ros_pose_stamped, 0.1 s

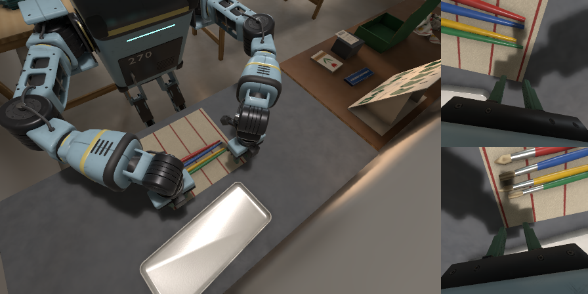R 628 -202 46, 0 0 -100, 0 100 0, 35. L 625 49 43, 1 -1 -100, -1 100 -1, 34. Base. Camera 814 -209 660, -37 31 -88, 58 81 5
right_pose: {position: {x: 0.6282, y: -0.2018, z: 0.0461}, orientation: {x: 0.000, y: -1.000, z: -0.001, w: 0.001}}
right_gripper: {position: 0.0354}
left_pose: {position: {x: 0.6254, y: 0.0487, z: 0.0433}, orientation: {x: -0.004, y: 1.000, z: -0.005, w: 0.003}}
left_gripper: {position: 0.0345}
base: {forward: 0.0000, left: 0.0000, turn_left: 0.000}

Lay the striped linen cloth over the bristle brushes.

right_pose: {position: {x: 0.6282, y: -0.2018, z: 0.0431}, orientation: {x: 0.000, y: -1.000, z: 0.000, w: 0.000}}
left_pose: {position: {x: 0.6254, y: 0.0477, z: 0.0413}, orientation: {x: -0.005, y: 1.000, z: -0.005, w: 0.002}}
base: {forward: 0.0000, left: 0.0002, turn_left: 0.000}
